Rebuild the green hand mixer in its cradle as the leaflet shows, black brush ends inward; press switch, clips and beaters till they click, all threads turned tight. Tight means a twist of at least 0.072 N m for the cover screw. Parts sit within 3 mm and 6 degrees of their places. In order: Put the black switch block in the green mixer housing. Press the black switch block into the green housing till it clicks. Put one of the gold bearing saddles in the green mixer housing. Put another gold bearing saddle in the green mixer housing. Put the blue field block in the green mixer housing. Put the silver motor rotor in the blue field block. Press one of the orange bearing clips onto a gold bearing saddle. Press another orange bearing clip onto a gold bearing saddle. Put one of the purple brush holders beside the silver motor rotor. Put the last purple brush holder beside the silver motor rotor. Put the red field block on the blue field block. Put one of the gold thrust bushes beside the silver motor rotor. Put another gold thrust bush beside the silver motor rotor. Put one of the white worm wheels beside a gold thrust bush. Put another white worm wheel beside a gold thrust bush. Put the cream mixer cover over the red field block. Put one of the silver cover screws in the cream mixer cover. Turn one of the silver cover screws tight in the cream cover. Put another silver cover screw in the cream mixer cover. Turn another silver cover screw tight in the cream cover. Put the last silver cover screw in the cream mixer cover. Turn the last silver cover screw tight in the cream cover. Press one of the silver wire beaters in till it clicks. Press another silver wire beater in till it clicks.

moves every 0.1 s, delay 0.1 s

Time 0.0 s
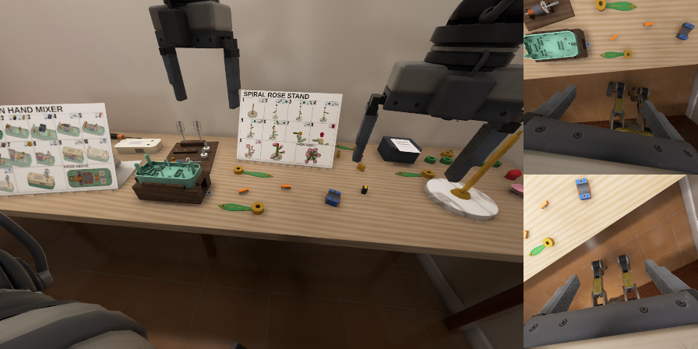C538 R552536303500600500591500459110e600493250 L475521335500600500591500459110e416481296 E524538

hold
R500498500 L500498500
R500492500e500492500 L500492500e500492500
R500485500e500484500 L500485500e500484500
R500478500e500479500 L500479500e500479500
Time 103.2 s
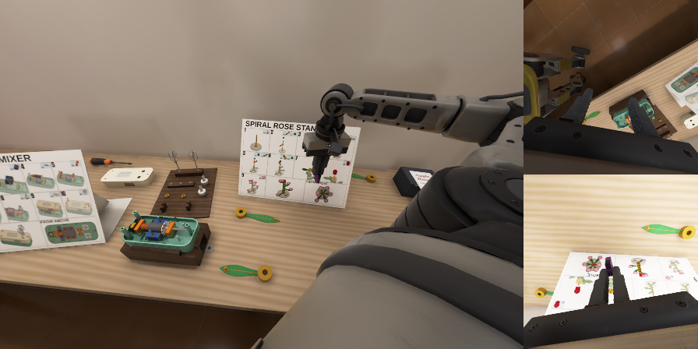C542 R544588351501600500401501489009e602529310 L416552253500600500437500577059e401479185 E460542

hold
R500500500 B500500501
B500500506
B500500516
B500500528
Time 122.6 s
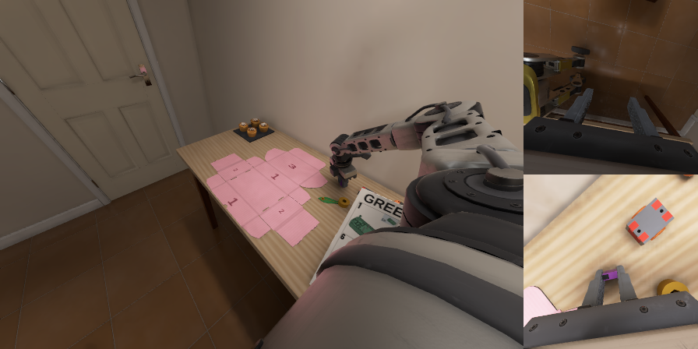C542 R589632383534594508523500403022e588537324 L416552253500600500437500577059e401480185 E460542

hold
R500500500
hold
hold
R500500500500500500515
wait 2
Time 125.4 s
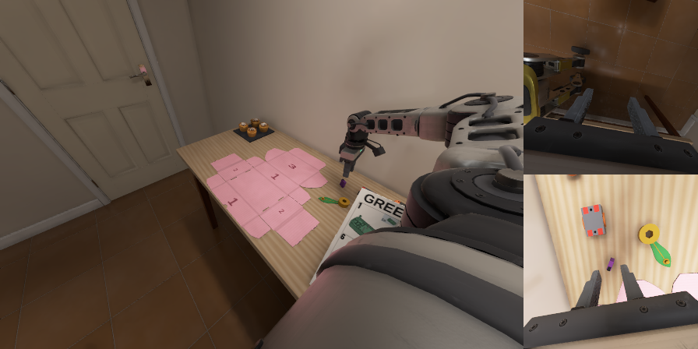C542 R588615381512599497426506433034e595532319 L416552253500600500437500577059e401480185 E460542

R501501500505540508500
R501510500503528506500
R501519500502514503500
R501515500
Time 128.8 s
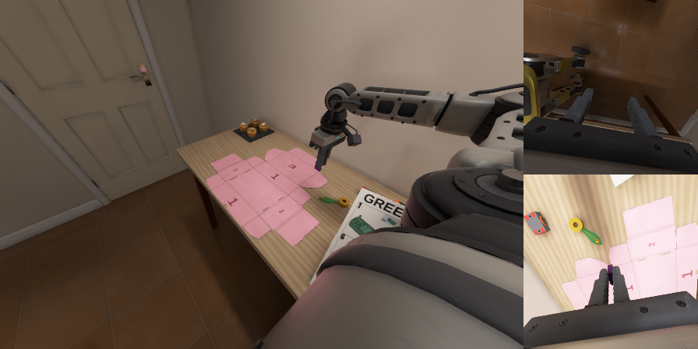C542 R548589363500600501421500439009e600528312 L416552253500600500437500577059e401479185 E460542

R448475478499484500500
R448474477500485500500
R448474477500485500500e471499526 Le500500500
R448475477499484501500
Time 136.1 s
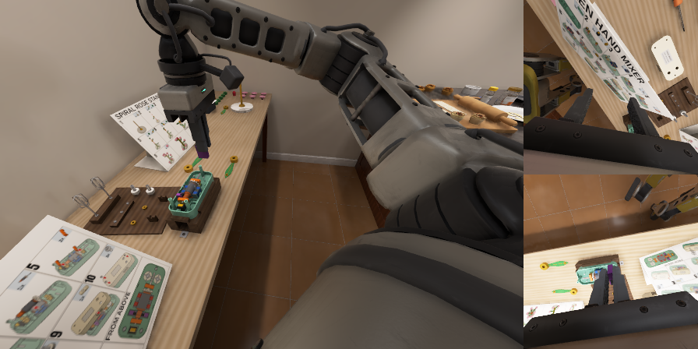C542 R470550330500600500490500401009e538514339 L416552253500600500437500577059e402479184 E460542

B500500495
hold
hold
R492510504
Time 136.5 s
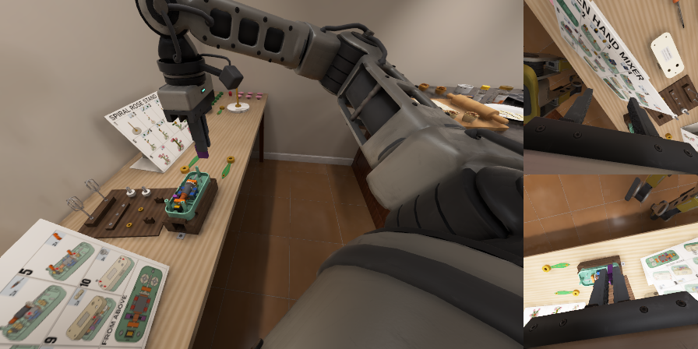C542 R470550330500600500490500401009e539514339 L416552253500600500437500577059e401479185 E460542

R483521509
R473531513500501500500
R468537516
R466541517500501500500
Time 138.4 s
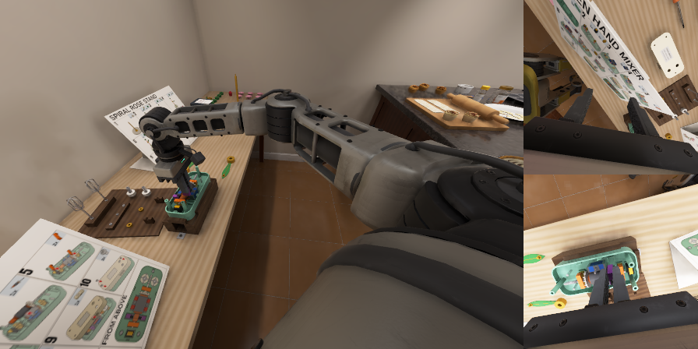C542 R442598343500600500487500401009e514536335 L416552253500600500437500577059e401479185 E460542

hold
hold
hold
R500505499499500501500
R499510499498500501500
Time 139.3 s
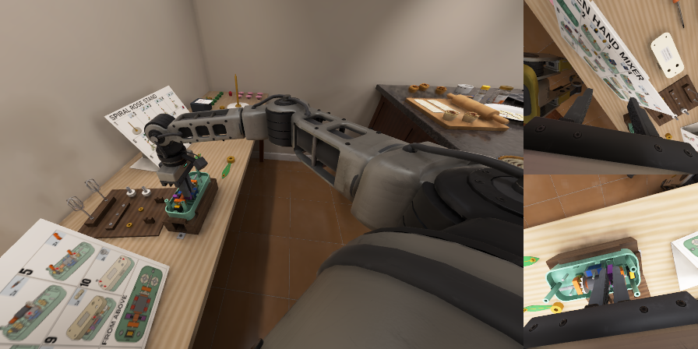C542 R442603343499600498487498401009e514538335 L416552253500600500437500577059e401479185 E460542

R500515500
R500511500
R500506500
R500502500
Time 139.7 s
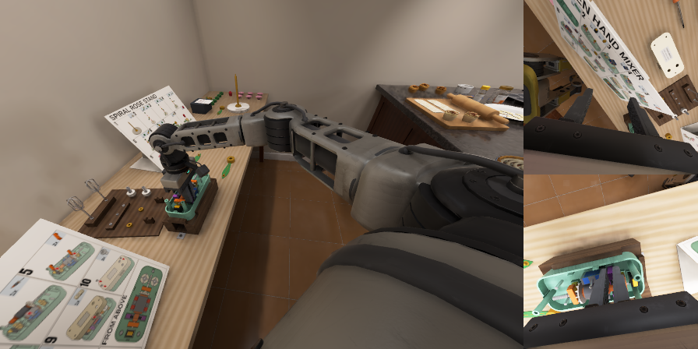C542 R442608343499600498487498401009e513541334 L416552253500600500437500577059e401479185 E460542

hold
hold
R500500500
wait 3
R500500500500500500510
R500500500500500500507
hold
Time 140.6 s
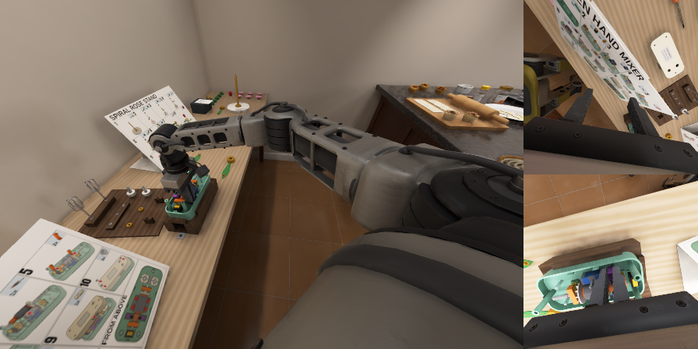C542 R442608343499600498487498401013e513541334 L416552253500600500437500577059e401479185 E460542

hold
R500496500 L496502496500500500516
R500484500 L487505485
R500471500 L476509473500499500500
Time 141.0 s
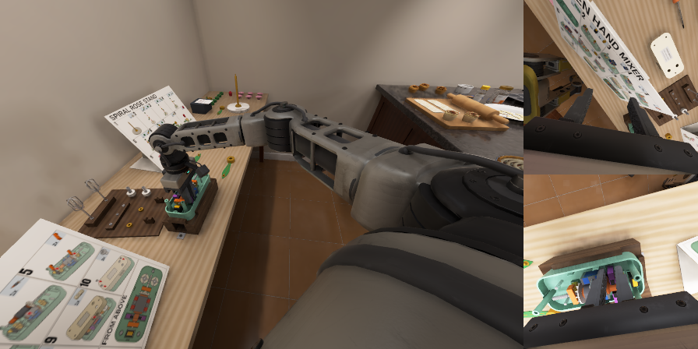C542 R442608343499600498487498401016e513541334 L415552253500600500437500577064e401480184 E460542

R500463500 L467513462
R506459497500497500500 L461515455500499500500
R519458490500491500500 L459516453
R529461485500487500540 L462515456500499501500
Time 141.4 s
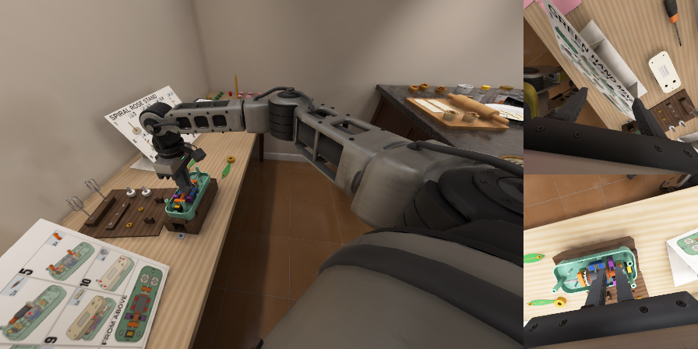C542 R443593343499600499488499401016e516534336 L402557238500600500436500576075e398493166 E460542

R530470485500486500540 L469513464499499501500e496571469
R528478485500487499530 L474511471
R526482486500488499500 L475510474e498580497
R526482487500488499500 L476510474499499500500e505560497
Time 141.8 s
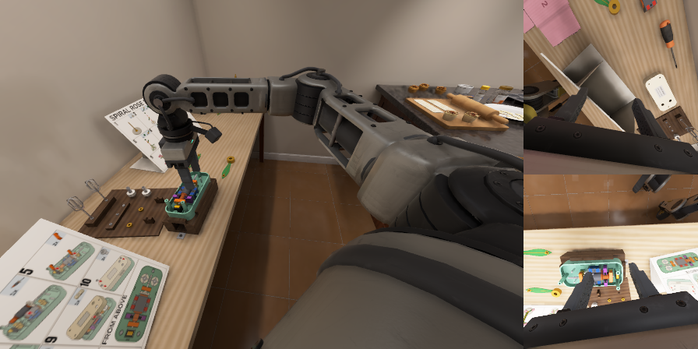C542 R455579336499600499508499400060e528528340 L388563222500600501435500576075e395525152 E460542

R525482487500488500500 L477510472e511530491
R525482487500488500500 L477509472e513512487
R528479485500487499500 L474509470499499501500e514509486
R535474482500484499500 L467512462e516510485
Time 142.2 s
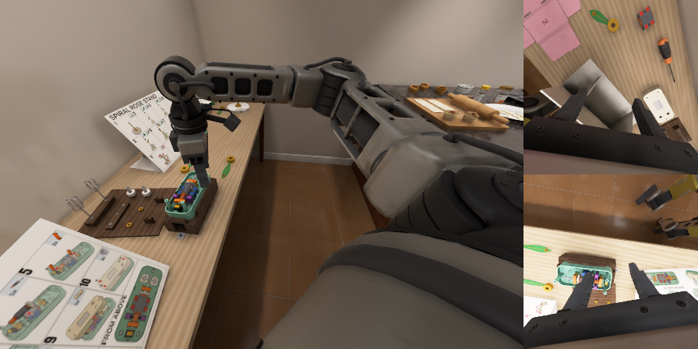C542 R466571330499600500526500403060e538524341 L378567211501600501434500575075e399543149 E460542

R541469479500481500500 L461515456500498501500e517506484
R544467477500480500500 L460517454e515499485
R541470479500481499500 L466520461
R533477483500485499500 L479526477
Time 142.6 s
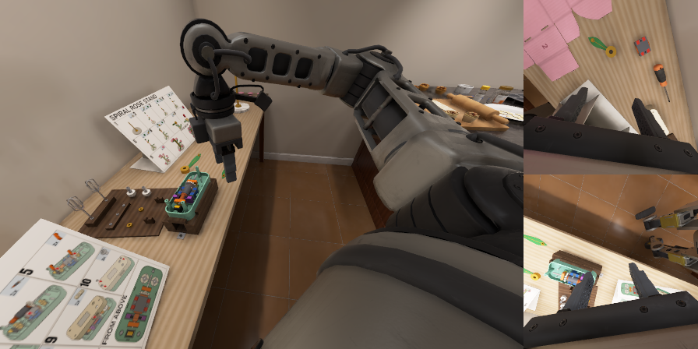C542 R483559322499600500550501413060e552520340 L362573193500600501433500574075e406545143 E460542

R522485489499490499500 L491525492
R510493495499495499500 L498515499
hold
hold
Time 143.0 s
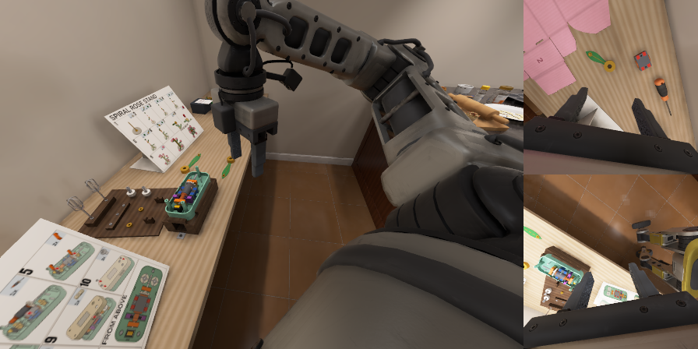C542 R493552317500600500563500423060e559518338 L357582187500600501433500574075e409548141 E460542

R500500500
hold
hold
B500500496
B500500487
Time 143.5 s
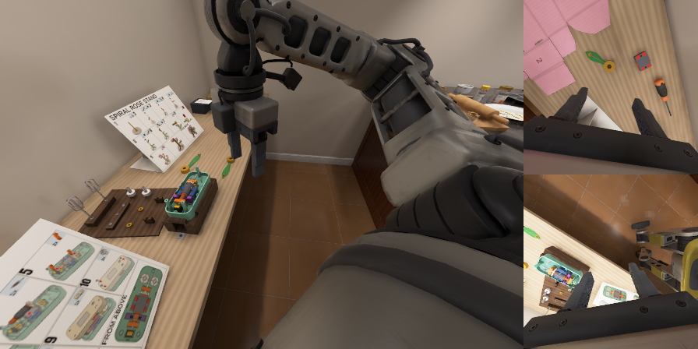C542 R493552317500600500564500423060e559518338 L357582187500600500433499574075e409548141 E460542

B500500475
L500500501 B500500464
B500500454
R501500500 L500500501 B500500445
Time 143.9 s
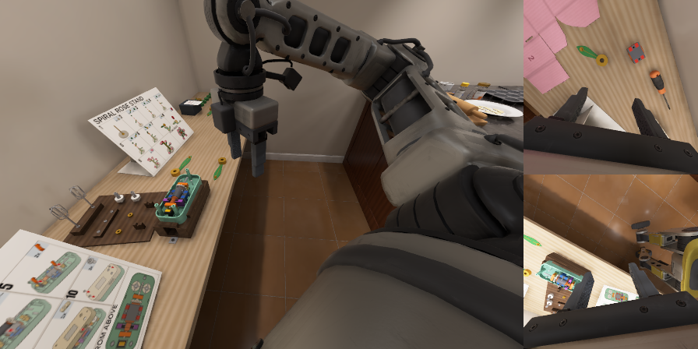C542 R493552317500600500563500423060e559518338 L357582188500600500433499574075e409547141 E460542

B500500437
L500499501 B500500430
B500500425
B500500422
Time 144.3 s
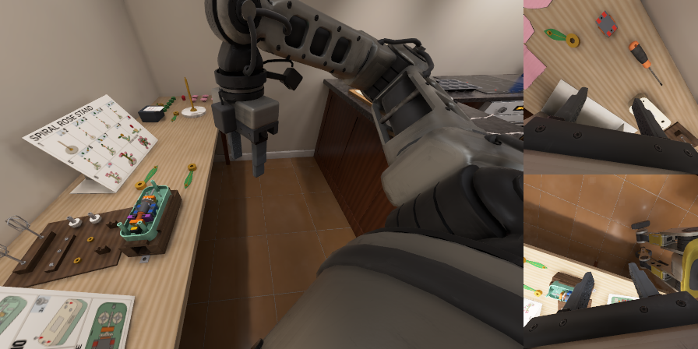C542 R493551317500600500563500423060e559518338 L357582188500600500433500574075e408547141 E460542

B500500421
B500500421
B500500423
B500500427
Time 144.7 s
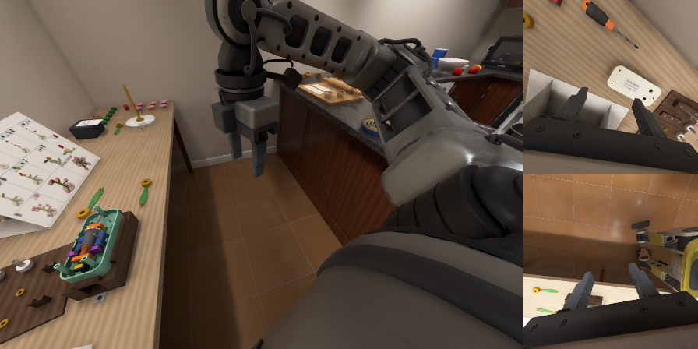C542 R493551317500600500563500423060e559518338 L357582188500600500433500574075e408547141 E460542

L500500500500500500500 B500500432
B500500438
B500500445
L500500499 B500500455
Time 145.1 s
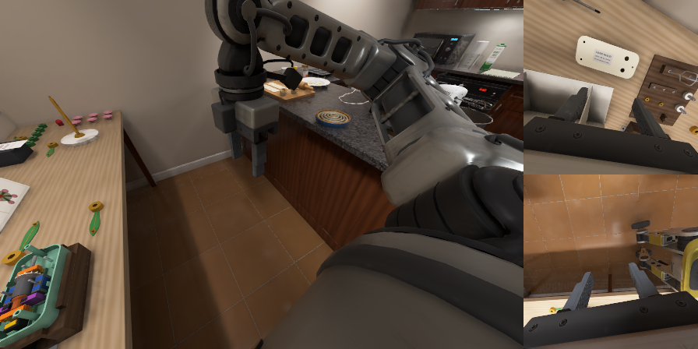C542 R493552317500600500563500423060e559518338 L357582188500600500433500574075e408547141 E460542

B500500465
L500501499 B500500476
R499500500 L500501499 B500500487
L500500498
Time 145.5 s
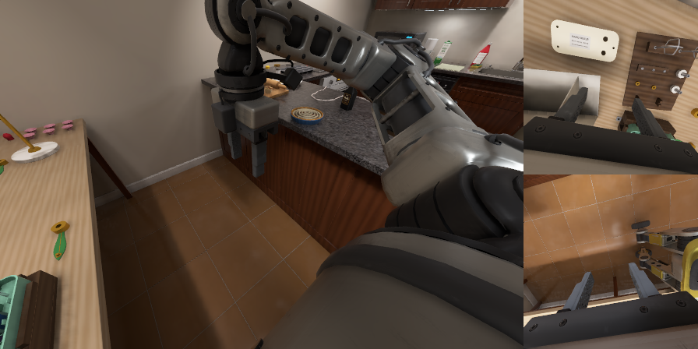C542 R493552317500600500563500423060e559518338 L357582188500600500433500574075e408547141 E460542

L500500499
hold
hold
hold
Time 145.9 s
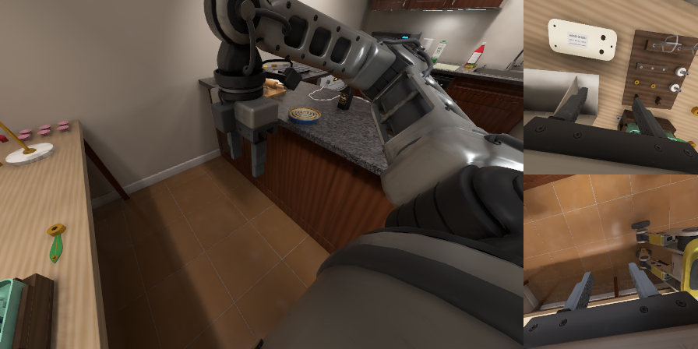C542 R493552317500600500563500423060e559518338 L357582187500600500433500574075e409547141 E460542

B498500500
B492500500
B482500499
B472500499
B464500499
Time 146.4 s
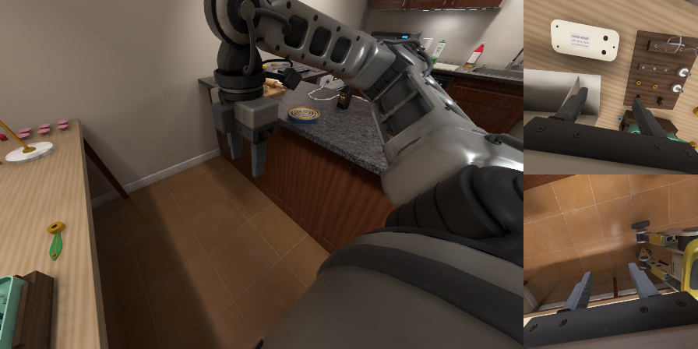C542 R493552317500600500563500423060e559518337 L357583187500600500433500574075e409547140 E460542

B456500499
B449500499
B443500499
B438500498
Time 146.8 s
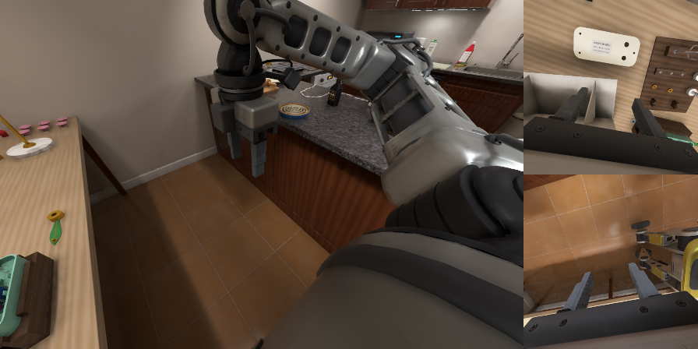C542 R493552317500600500563500423060e559518338 L357582187500600500433500574075e409547141 E460542

B434500498
B432500498
B431500498
B431500498
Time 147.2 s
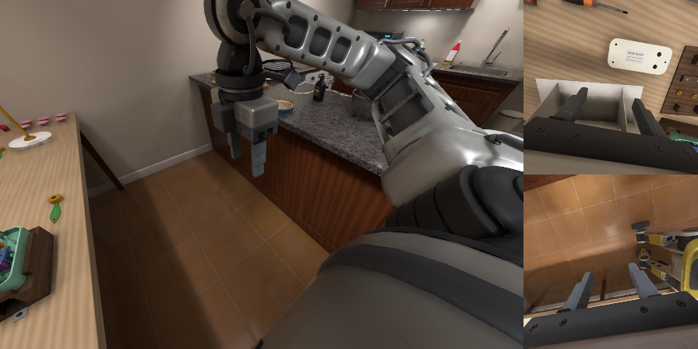C542 R493552317500600500563500423060e559518338 L357582187500600500433500574075e409547141 E460542

B432500499
B434500499
B438501498
B444501498
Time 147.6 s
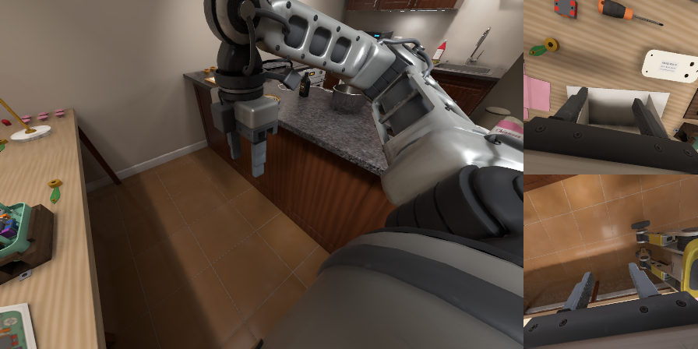C542 R493551317500600500563500423060e559518338 L357582187500600500433500574075e409547141 E460542

B450500499
B457500499
B464500499
B473500499
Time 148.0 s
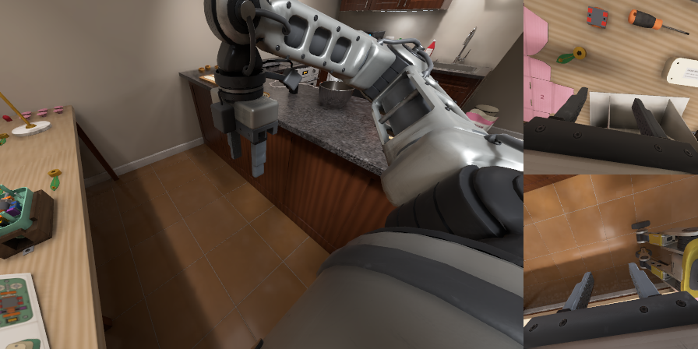C542 R493551317500600500563500423060e559518338 L357582187500600500433500574075e408547141 E460542

B482500500
B492500500
hold
hold
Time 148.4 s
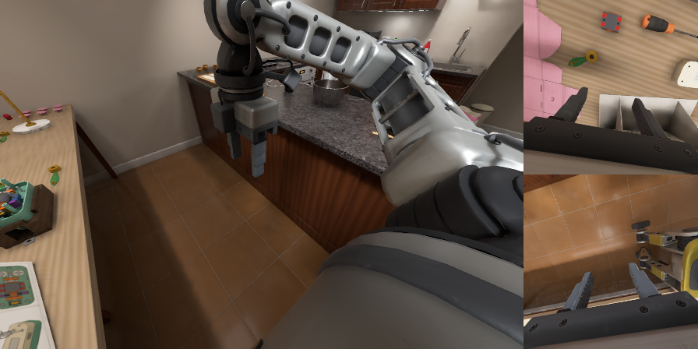C542 R493551317500600500563500423060e558518338 L357582187500600500433499574075e408547141 E460542

hold
hold
hold
hold
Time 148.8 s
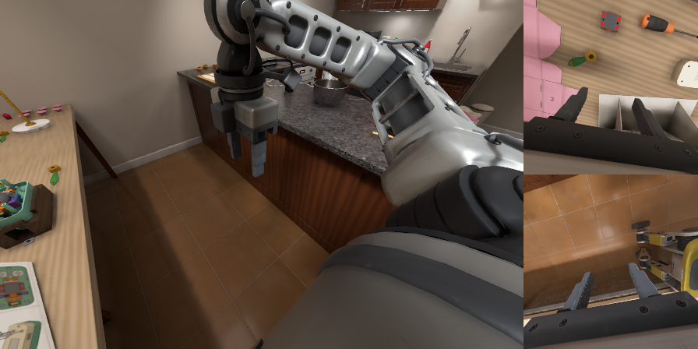C542 R493552317500600500563500423060e559518338 L357582187500600500433500574075e409547141 E460542

E503500
E518500
E544500
E576500
E607500
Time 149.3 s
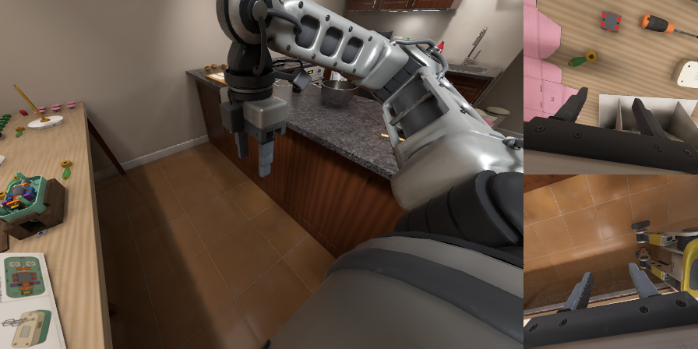C542 R499552317500600500558500419060e566518334 L354582197500600500438500578075e403547147 E464542

E632500
E650500
E659500
E658500
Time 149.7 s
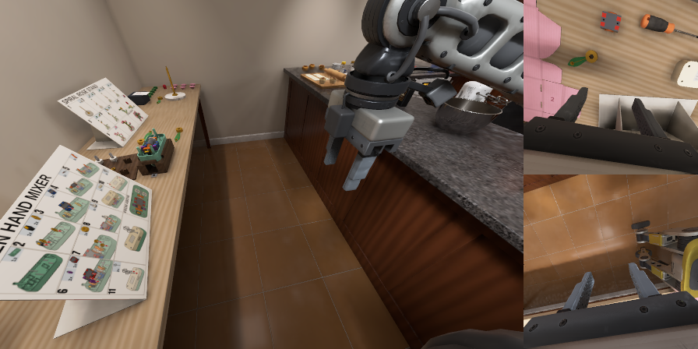C542 R542552306500600500511500401060e609518288 L358582273500600500484500599075e375547206 E494542

E648500
E629500
E603500
E570500
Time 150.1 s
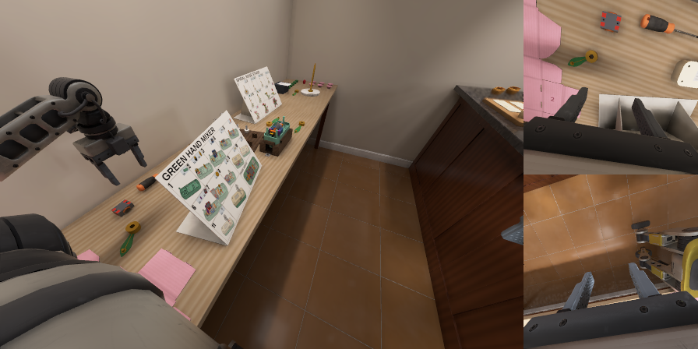C542 R581552265500600500448500415060e622518210 L413582351500600500547500588075e387547286 E531542

hold
hold
hold
hold
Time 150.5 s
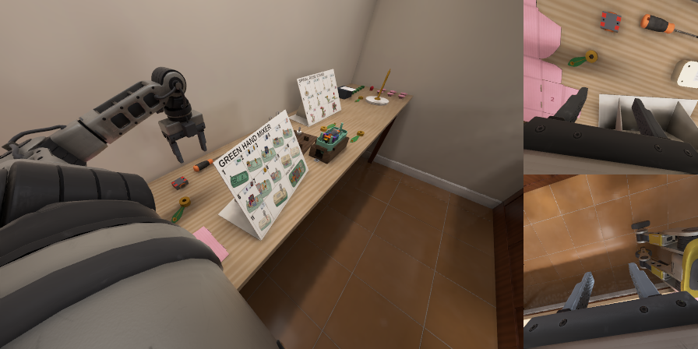C542 R587552245500600500429500429060e614518182 L445582368500600500567500574075e403547312 E545542

hold
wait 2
L491508505
L482516510
L473525515
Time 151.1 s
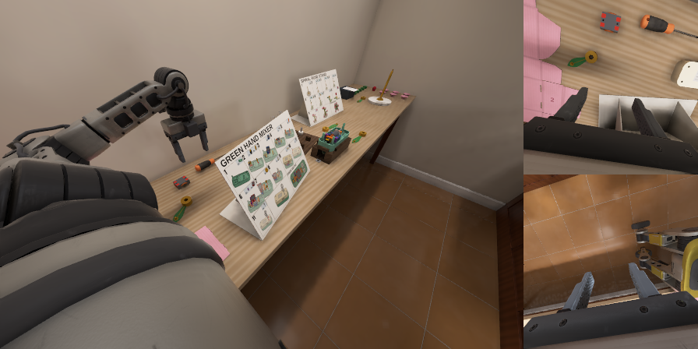C542 R587552244500600500429500430060e614518181 L444584369500600500567500574075e404548312 E545542

L467530518500499500500
L463533520
L462533521
L463533521
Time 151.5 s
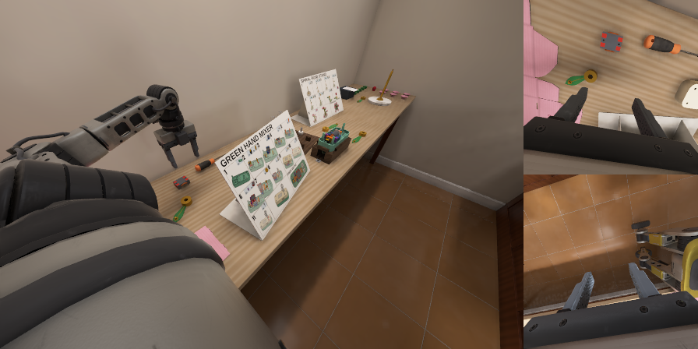C542 R587552244500600500429500430060e614518181 L431596376501600500567500575075e403549310 E545542

L465534520
L471537517
L479539512
L489535507501499501500
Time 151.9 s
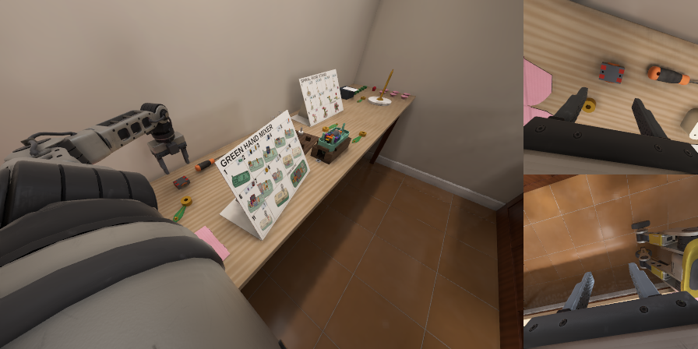C542 R587551244500600500429500430060e614518181 L416611384501600499567500574075e405548314 E545542

L496526503
L500514501
L500505500
hold
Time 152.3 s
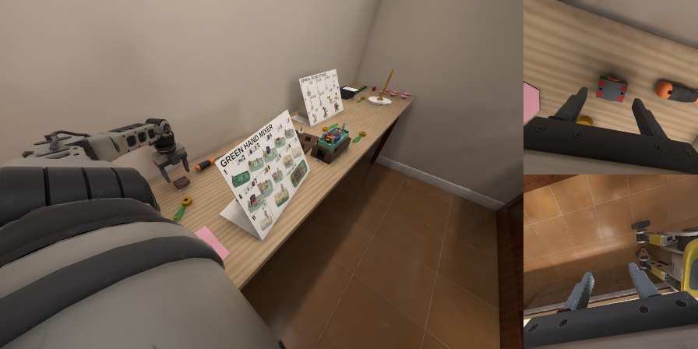C542 R587552244500600500429500430060e614518181 L413623386500600500566500575075e408549316 E545542

hold
L501508500
L502516500
L501517501
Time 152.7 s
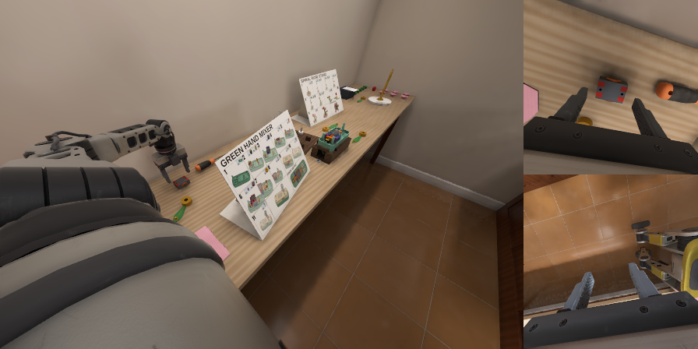C542 R587552244500600500429500430060e614518181 L413624386500600500566500575075e408550317 E545542

L500514501
L500513500
L500512500
L500507500
